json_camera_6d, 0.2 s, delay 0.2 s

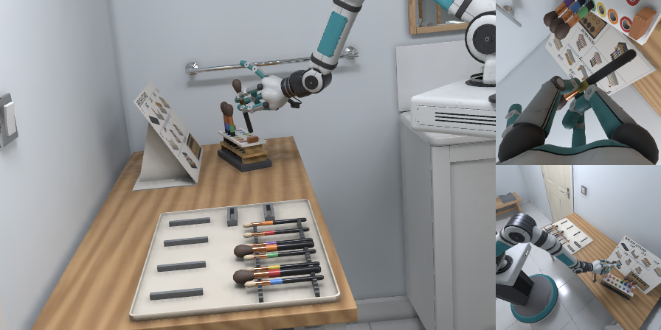R -9 -190 2072, -80 20 56, -51 26 -82, 17, tips 0 -8 146, -20 7 93, 11 18 151, -10 18 151, -110 -36 130. Base. Camera 571, -10 -96 -26
{"arm": {"position": [-0.009, -0.190, 2.072], "rotation": [0.310, 0.945, 0.102, -0.513, 0.256, -0.819], "gripper": 0.017, "thumb": [0.000, -0.008, 0.146], "index": [-0.020, 0.007, 0.093], "middle": [0.011, 0.018, 0.151], "ring": [-0.010, 0.018, 0.151], "little": [-0.110, -0.036, 0.130]}, "base": [0.000, 0.000, 0.000]}

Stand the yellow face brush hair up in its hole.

{"arm": {"position": [-0.023, -0.199, 2.151], "rotation": [0.151, 0.962, 0.227, -0.541, 0.273, -0.796], "gripper": 0.002, "thumb": [0.000, 0.000, 0.142], "index": [-0.020, 0.007, 0.093], "middle": [0.010, 0.011, 0.149], "ring": [-0.010, 0.012, 0.149], "little": [-0.111, -0.037, 0.129]}, "base": [0.000, 0.000, 0.000]}
